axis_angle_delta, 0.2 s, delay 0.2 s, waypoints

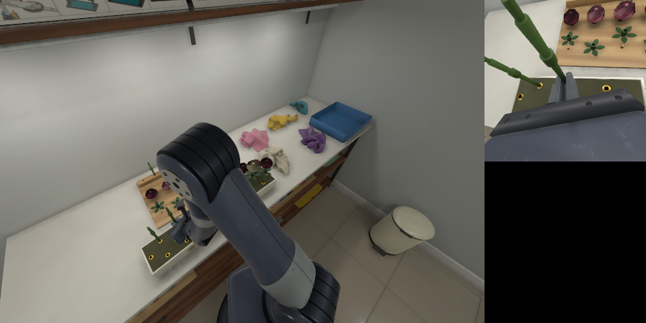R 353 370 104, 47 60 -65, 78 -62 0, 7. Base. Camera 20 146 774, 69 -8 -72, -11 -99 0

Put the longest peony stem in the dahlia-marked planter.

position: 0.0 0.0 -0.3; rotation: 0.02 -0.04 -1.00 0.7; gripper: 2.7
base: 0.0 -0.1 0.0
